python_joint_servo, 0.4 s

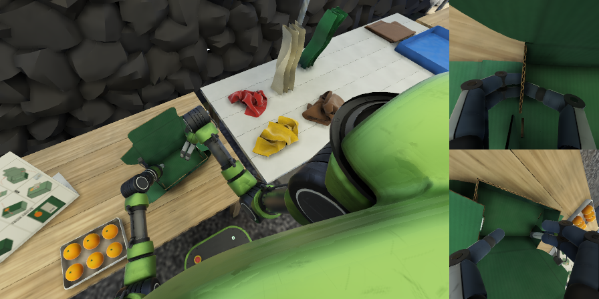R joints -11 8 108 -7 -97 -118, 510 -82 948, -9 46 -88, -65 64 41, 58, tips 0 -40 140, 12 34 134, -12 34 134. L joints -12 -3 95 32 -52 89, 567 106 832, 54 12 -83, 20 -98 -2, 0, tips 0 4 125, 12 -10 131, -12 -10 131. Torso joints 680. Base. Head -29 60. Camera 89 -31 1669, 44 -24 -87, -48 -88 0
right.servo_j([-0.195, 0.138, 1.890, -0.126, -1.689, -2.058])
right.gripper.move(0.058)
right.move_thumb(0.000, -0.040, 0.140)
right.move_index(0.012, 0.034, 0.134)
right.move_middle(-0.012, 0.034, 0.134)
left.servo_j([-0.204, -0.057, 1.657, 0.558, -0.901, 1.556])
left.gripper.move(0.000)
left.move_thumb(0.000, 0.004, 0.125)
left.move_index(0.012, -0.010, 0.131)
left.move_middle(-0.012, -0.010, 0.131)
torso.move(0.680)
base.move(0.000, 0.000, 0.000)
head.move(-0.500, 1.052)

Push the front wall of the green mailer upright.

right.servo_j([-0.482, -0.026, 1.857, -0.375, -1.387, -2.111])
right.gripper.move(0.049)
right.move_thumb(0.000, -0.030, 0.135)
right.move_index(0.012, 0.029, 0.133)
right.move_middle(-0.012, 0.029, 0.133)
left.servo_j([-0.200, -0.053, 1.631, 0.579, -0.901, 1.538])
left.move_thumb(0.000, -0.010, 0.115)
left.move_index(0.012, 0.007, 0.121)
left.move_middle(-0.012, 0.007, 0.121)
